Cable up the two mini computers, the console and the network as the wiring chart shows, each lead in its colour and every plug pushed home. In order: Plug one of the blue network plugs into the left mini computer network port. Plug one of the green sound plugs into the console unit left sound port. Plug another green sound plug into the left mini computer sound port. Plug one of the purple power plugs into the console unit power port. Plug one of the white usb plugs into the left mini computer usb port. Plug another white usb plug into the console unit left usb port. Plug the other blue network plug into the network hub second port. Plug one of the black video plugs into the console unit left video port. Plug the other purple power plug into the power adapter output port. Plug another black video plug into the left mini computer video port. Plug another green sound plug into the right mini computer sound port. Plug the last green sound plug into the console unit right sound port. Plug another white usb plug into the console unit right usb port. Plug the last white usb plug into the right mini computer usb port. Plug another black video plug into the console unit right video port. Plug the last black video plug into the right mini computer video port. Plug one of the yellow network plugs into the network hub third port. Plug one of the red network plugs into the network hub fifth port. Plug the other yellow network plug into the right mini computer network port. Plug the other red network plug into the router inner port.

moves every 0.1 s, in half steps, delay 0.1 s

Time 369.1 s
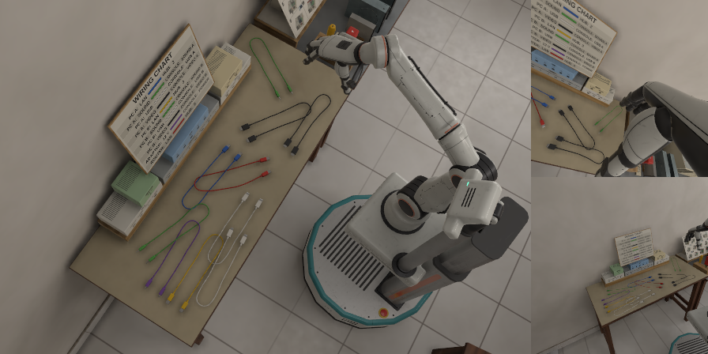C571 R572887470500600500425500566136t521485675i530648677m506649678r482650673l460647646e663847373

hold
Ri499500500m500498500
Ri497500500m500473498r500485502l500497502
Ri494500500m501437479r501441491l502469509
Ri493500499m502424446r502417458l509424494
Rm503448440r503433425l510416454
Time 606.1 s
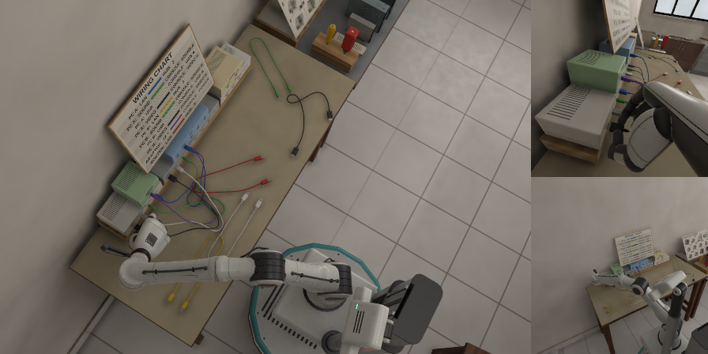C571 R417980362465589529557496582005t525547654i525583656m509564589r486561579l469560572e526903317

Rt501511496i502488495
Rt502513495i503487494
Rt502514495i503485493
Rt502515494i503485492
Rt502514494
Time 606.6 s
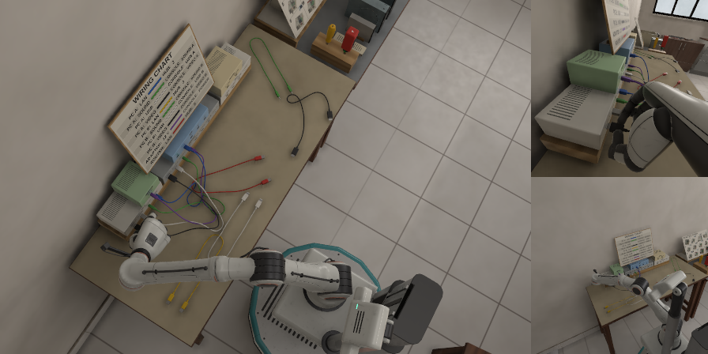C571 R417980362465589529557496582005t524548654i526583657m509564589r486561579l469560572e525903317

Rt502517492i503482490m500500501l501500501
R493500507t504526486i505473483r500500501
R489500509501502501500t505529485i506471482
R488500507504506501500i506471481
R488500507506508500500r500500499
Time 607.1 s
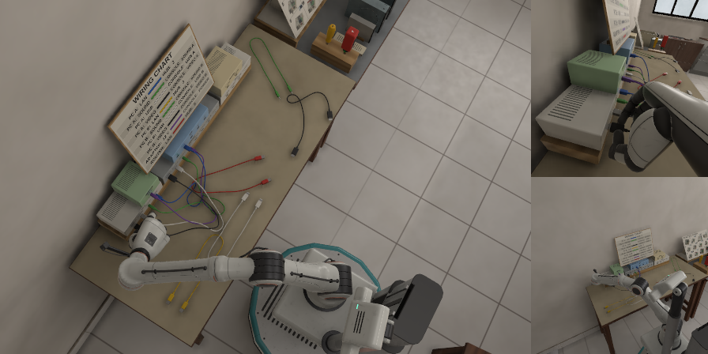C571 R417980363465589530558495581004t524548654i525583657m509564589r486561580l469560573e525904317

R486500509506510500500t505529484
R486500509506510500500
R489502509504506498500
R489500509504504498500
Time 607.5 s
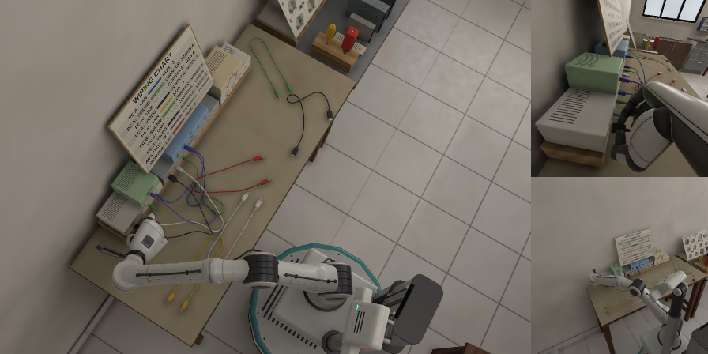C571 R416980363467587536564493576004t520549653i526584657m509564589r486561580l469560573e520908316

R489500509504504498500
R489502509503504500500
hold
R490500510501500499500
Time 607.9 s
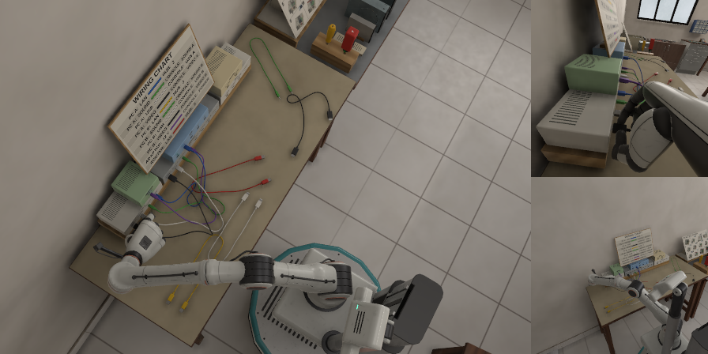C571 R415980364469587539567491574003t519549653i526584657m509564589r486561580l469560572e518911316

hold
R492500509501500499500
hold
hold
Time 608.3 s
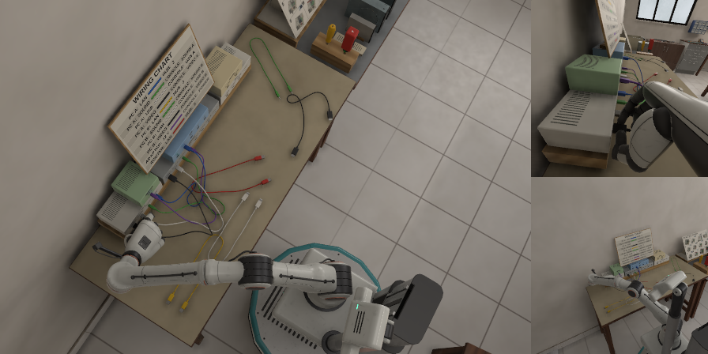C571 R414980364470587539567490573003t519549653i526584657m509564589r486561580l469560572e517912316

R500500503500500500500t505515494i503483492
R502500504t500499500i500499500
Ri499501500
Rt500498500i499502500
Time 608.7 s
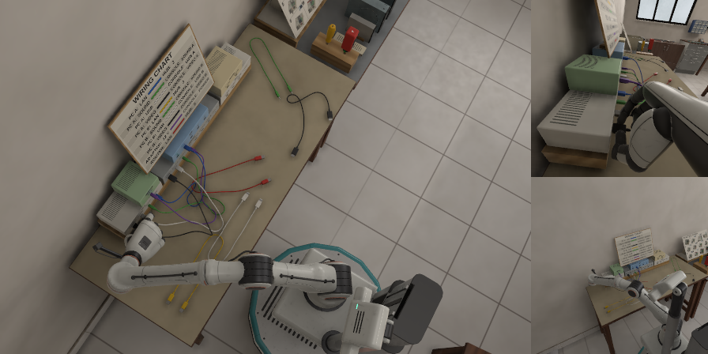C571 R415980364469587539567491573004t519549653i527584658m509564589r486561580l469560572e517911316

R504502501t500498500i500502500
R511496497t500497500i500503500
R524478489t502494501i499507500m500499506r500497504l501497503
R538456480499500501500t504495501i498506499m500499508r500496505l500498504
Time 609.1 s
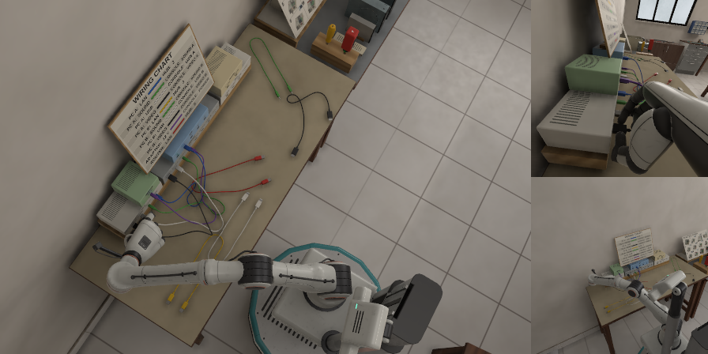C571 R415980364470587539567490573008t518546653i526587657m509564589r486561580l469560572e518911316

R557446468496500502500t504498501i499503499m499500508r500498509l501498508
R571446460492500500500t504503500i500499499m499499511r500499510l501498509
R581448455490502502500t503507499i501495498m500499507r500500507l501499506
R579454456489502503500t501503500i500498500m500499505r500500504l500500503
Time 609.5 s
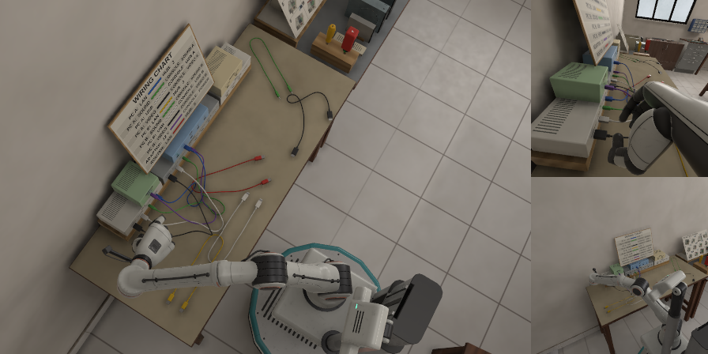C571 R426970357468587537567493574013t523543654i525592657m509563601r486557590l470556581e529899314

R564466464490502502500t500502499i500497499m500500501r500500501
R549474474493502499500t501508496i502491496m500500497r500500497l501500498
R526486486t502516493i503484492m500500495r500500496l501501496
Rt500498501i500500501m500500501r500500501l501500501
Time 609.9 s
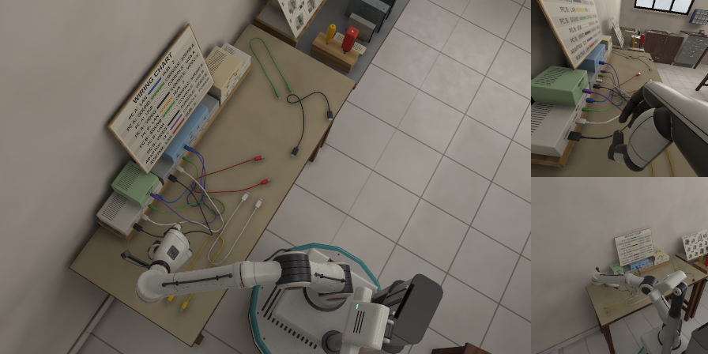C571 R440962349466589531567500574004t525549652i526586654m509562604r486557593l470556584e544890313

Rt499490505i498508505l500500503
hold
Rm500500502l500500501
Rt500499500 B501494500
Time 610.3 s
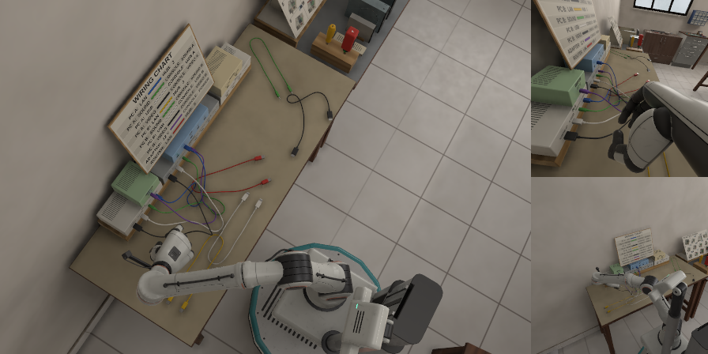C571 R440962348467589531568499573007t525546654i525587656m509562605r486557593l470556584e544889313

B503485500
B506474500
R504498504 B509464500
B511455500
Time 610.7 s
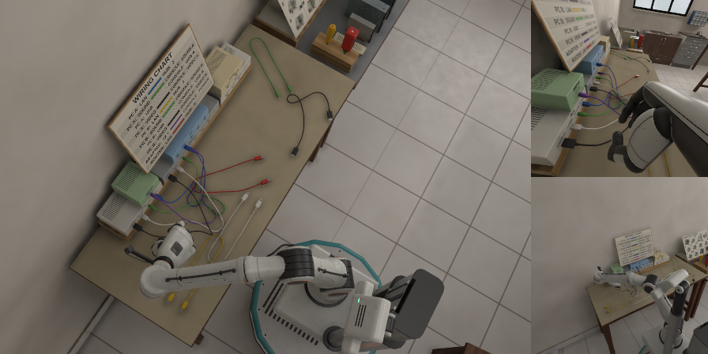C571 R443962354467589531568499573008t524545654i525588656m509561606r486557594l470556585e546889319

B512448500
B513441499
B514437499
B514435500
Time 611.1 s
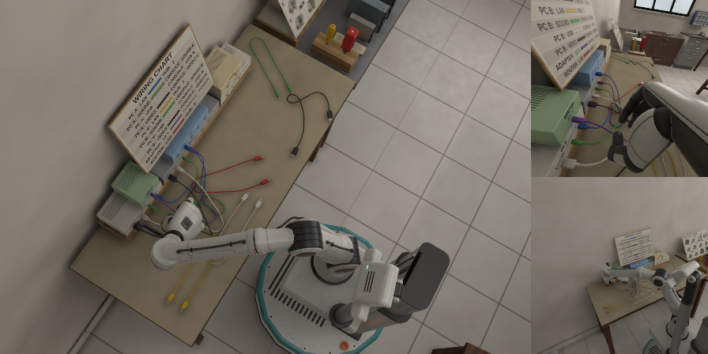C571 R450962376467589531568499573008t524545654i525588656m509561606r486557594l470556585e553889341

B515435500
B515436500
B513441499
B512446499
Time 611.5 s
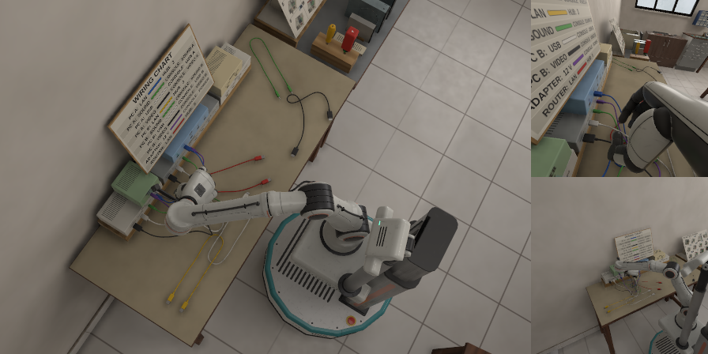C571 R459962404467589531568499573008t525545654i525588656m509561606r486557594l470556585e562889368

B511454500
B509463500
B506472500
B504482500
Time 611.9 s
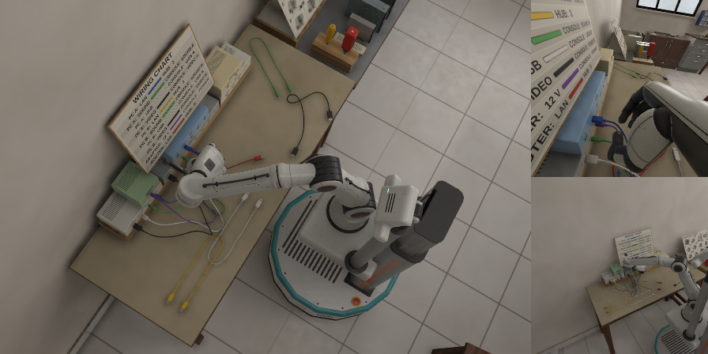C571 R466962424467589531568500573008t524545654i525588656m509561606r486557594l470556585e569889388

B502492500
hold
hold
hold
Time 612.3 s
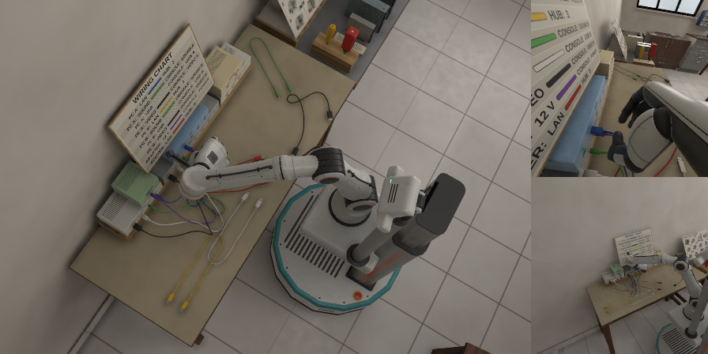C571 R467962429467589531568499573008t524545654i525588656m509561606r486557594l470556585e571889393

hold
R516502518500484500500
R531506534500468500500
R538504541499464501500
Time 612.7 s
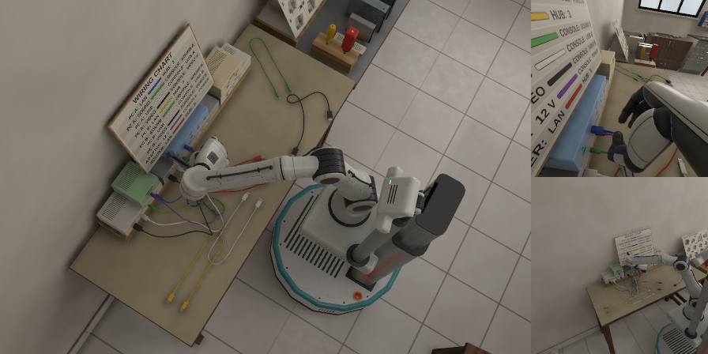C571 R468963430466589530565499576008t525545654i525588656m509561606r486557594l470556585e573888394

R538504541499462501500
R537506540500462500500
R538508541500462500500
R537508540500464500500
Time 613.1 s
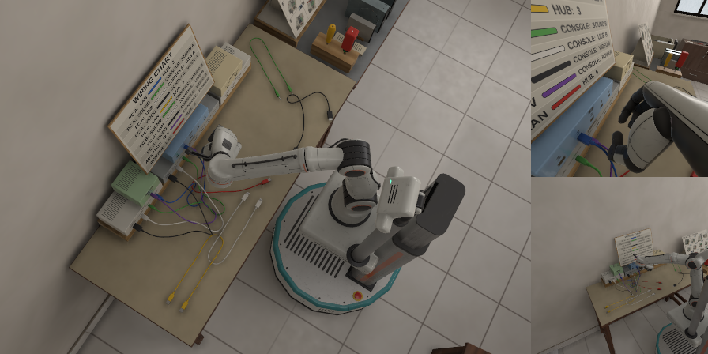C571 R475965438459589518540500592008t525545654i525588656m509561606r486557594l470556585e592881397

R538506541501462501500
R538506541501462501500
R537506540500464500500
R535504541500462500500
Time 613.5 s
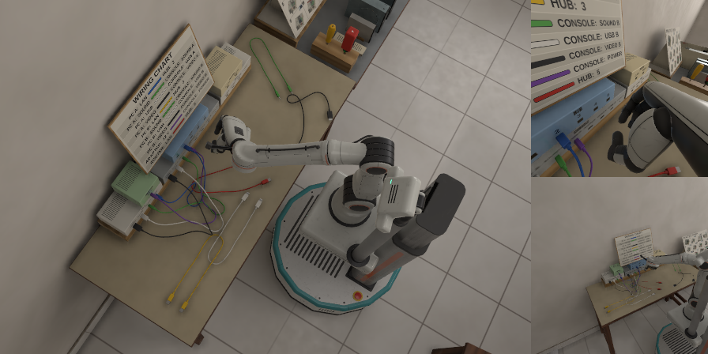C571 R482967446455589506513500599008t525545654i525588656m509561606r486557594l470556585e608879398

R535504541500462500500
R535504541501462501500
R535504541501464501500
R531502537501470501500
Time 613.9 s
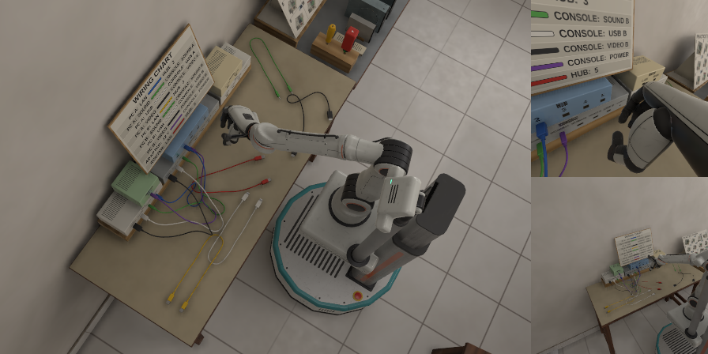C571 R488968453456589492483500599008t525545654i525588656m509561606r486557594l470556585e619879395

R525500529500474500500
R521500525500478500500
R519500523501480501500
R519500523501480501500
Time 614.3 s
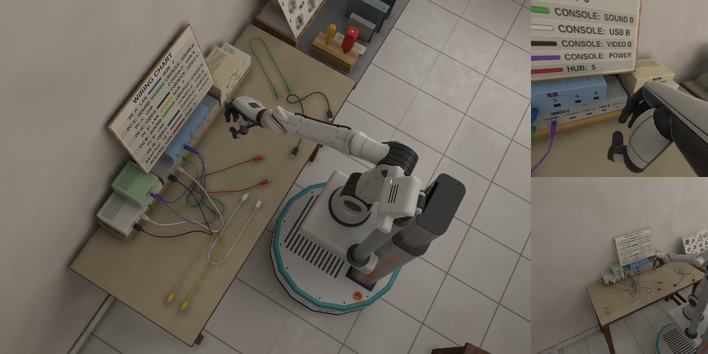C571 R494969459459589483463501593008t525545654i525588656m509561606r486557594l470556585e621879393

R518500522501482501500
R516502521499482501500
R518502522500480500500
R519502526500478500500
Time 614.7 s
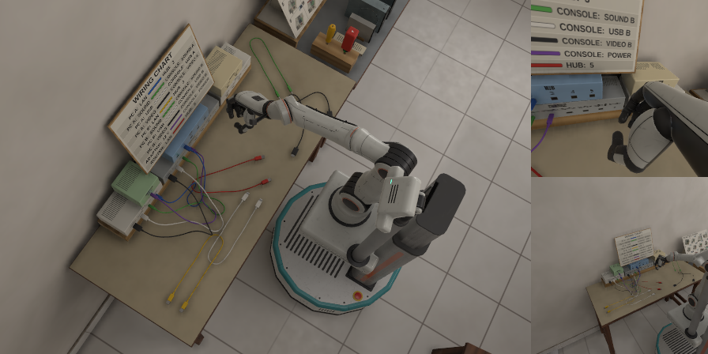C571 R498970464461589477450500587008t525545654i525588656m509561606r486557594l470556585e620879392

R521502528500474500500
R524502530501470501500
R527504533501468501500
R528504537500464500500
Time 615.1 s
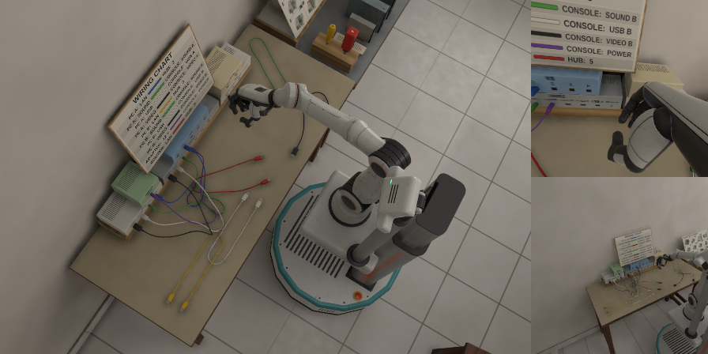C571 R502971469466589470434500575008t525545654i525588656m509561606r486557594l470556585e615879395

R530504539499462501500
R531504540499462501500
R530506539500462500500
R530506539500462500500
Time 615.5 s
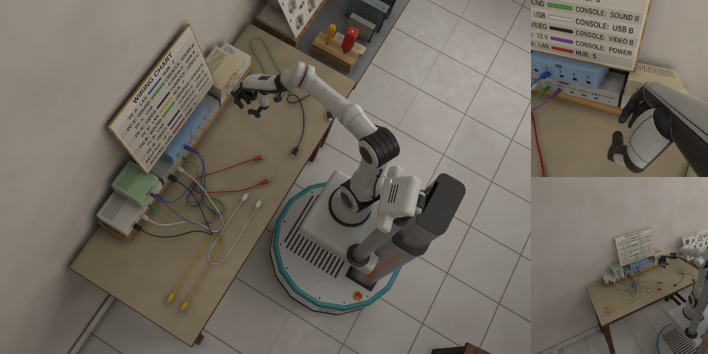C571 R509971477475589462416499554008t525545654i525588656m509561606r486557594l470556585e608879406

R532508539499462499500
R532508539499462499500
R531508537499462499500
R529510536500462497500
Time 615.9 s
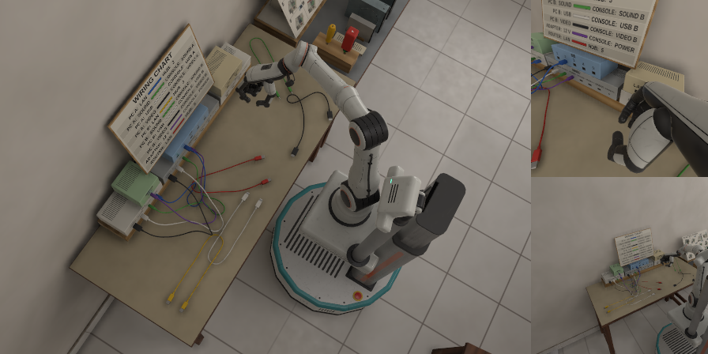C571 R516973485486589457404499528008t525545654i525588656m509561606r486557594l470556585e601883421

R531512537500462497500
R531514537499462499500
R529516536499462499500
R529518536500460497500
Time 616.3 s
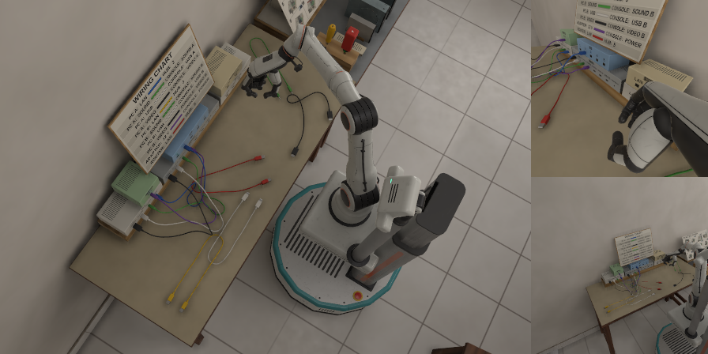C571 R523975494499589455400499500008t525545654i525588656m509561606r486557594l470556585e597889437

R529518536500460497500
R529520536499460499500
R531520534499462499500
R531520534500462497500
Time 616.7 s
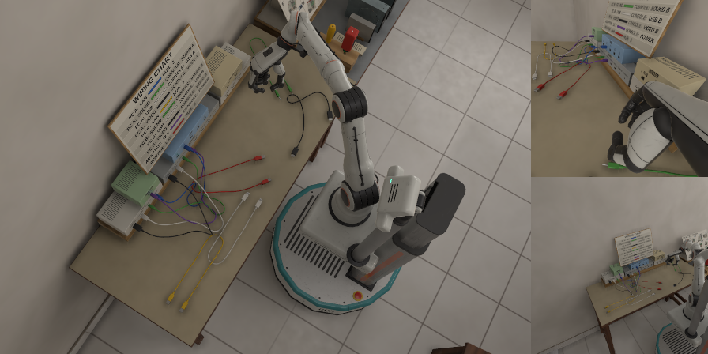C571 R530979502512589457404499471008t525545654i525588656m509561606r486557594l470556585e592899451

R529520533500462497500
R525528529500466497500
R521536522500474494500
R512526511500484494500
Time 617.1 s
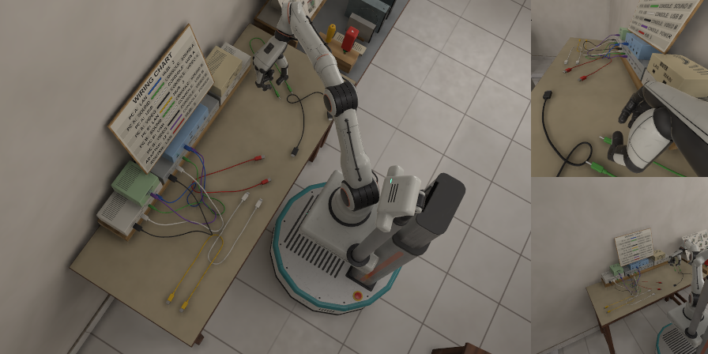C571 R537984510522590462415498447008t525545654i525588656m509561606r486557594l470556585e587912462

R504510501
hold
hold
hold
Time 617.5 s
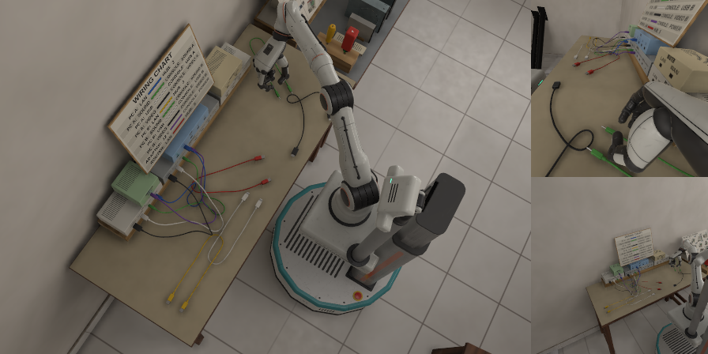C571 R539987512527589463419500441008t525545654i525588656m509561606r486557594l470556585e586916465

hold
hold
R498498496
hold
hold
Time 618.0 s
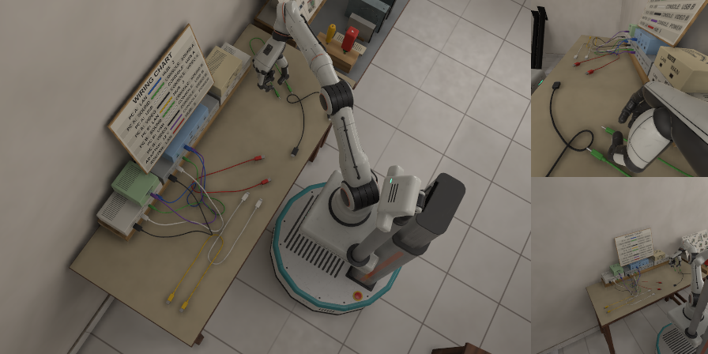C571 R538988511527589463419500441008t525545654i525588656m509561606r486557594l470556585e586916465

hold
R504506493501512499500
R507512487503524497500
R507518487504532496500
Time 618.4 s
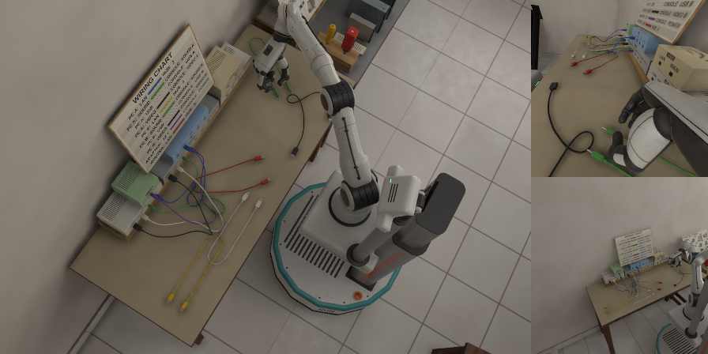C571 R538989511526589462416502446008t525545654i525588656m509561606r486557594l470556585e586915464

R505522489504532496500
R504528490503520497500
R503530494503508500500
R501520499
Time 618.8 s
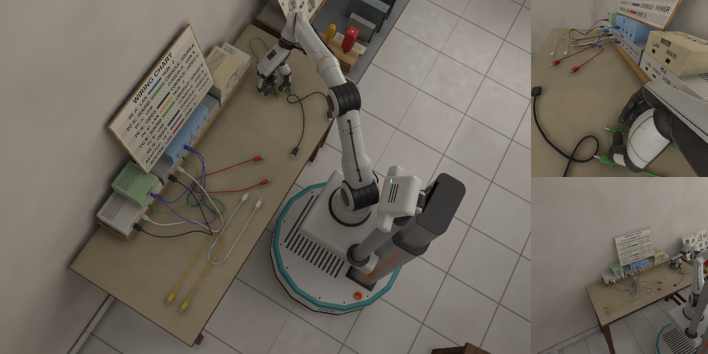C571 R539994508522589459408505462008t525545654i525588656m509561606r486557594l470556585e590908460

R501506499501502501500
hold
R503500497
hold
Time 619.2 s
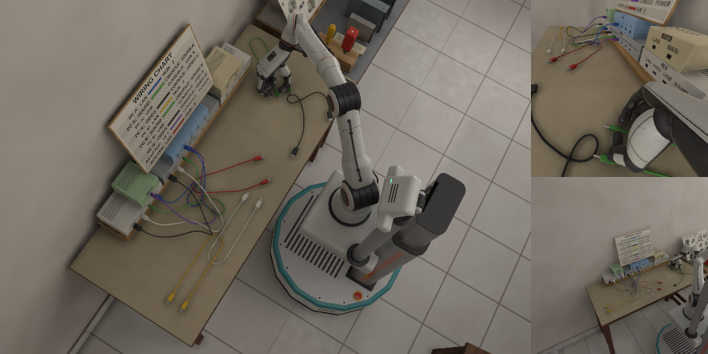C571 R539996508522589459407506463008t525545654i525588656m509561606r486557594l470556585e590908460

hold
Rt499503500i500498500
Rt499506500i500495500
R501502499t500505500
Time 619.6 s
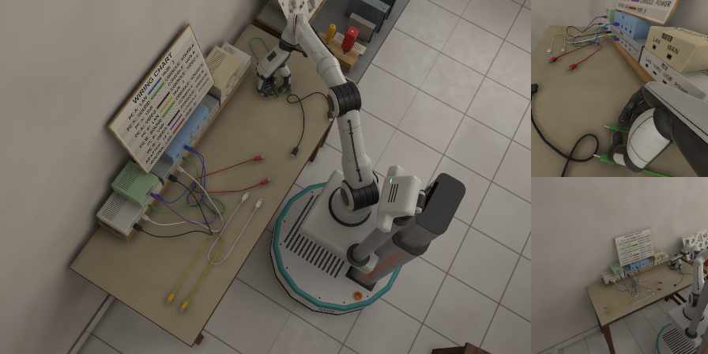C571 R539996508522589460407506463006t525547654i525587657m509561606r486557594l470556585e590908459

Rt500503500i501495500
Rt500502500i501495500
Rt499502500i501495500
Rt499503500i500495500
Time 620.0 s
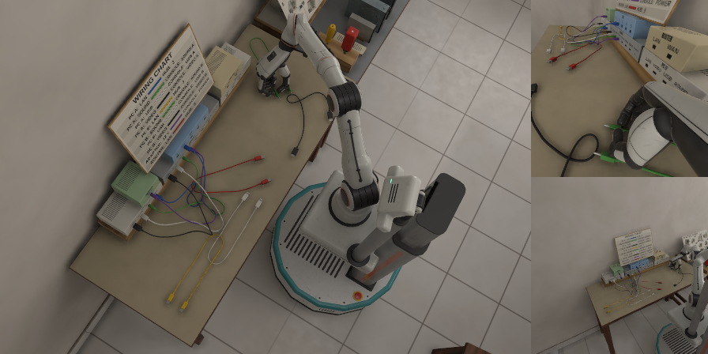C571 R539996509522589460407506463000t525552654i526581657m509561606r486557594l470556585e590908459

Rt499500500i500499499
Rt500503498i500496497m500501497r500500498l500500498
Rt500506497i501493496m500499495r500500496l501500496
Rt501507497m500500495r500500496
